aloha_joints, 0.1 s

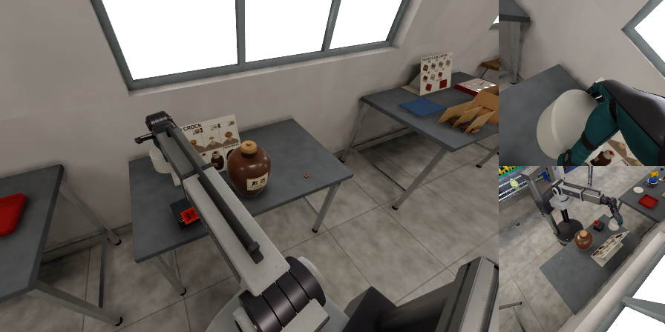R joints 6 96 179 -2 -62 3, 805 -67 269, -5 1 -100, 99 -15 -5, 93, tips 16 -19 118, 21 111 114, 4 112 119, -12 110 116, -28 104 97. Torso joints 622. Base. Head -42 45. Camera 16 116 885, 53 -47 -71, -67 -74 0
[0.103, 1.680, 0.179, -0.030, -1.084, 0.056, 1.00, 0.016, -0.019, 0.118, 0.021, 0.111, 0.114, 0.004, 0.112, 0.119, -0.012, 0.110, 0.116, -0.028, 0.104, 0.097, 0.622, 0.000, 0.000, 0.000, -0.732, 0.783]

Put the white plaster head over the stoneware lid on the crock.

[0.151, 1.732, 0.159, -0.033, -1.136, 0.059, 1.00, 0.015, 0.016, 0.124, 0.020, 0.090, 0.120, 0.005, 0.100, 0.122, -0.012, 0.107, 0.117, -0.028, 0.104, 0.097, 0.623, 0.000, 0.000, 0.000, -0.732, 0.783]
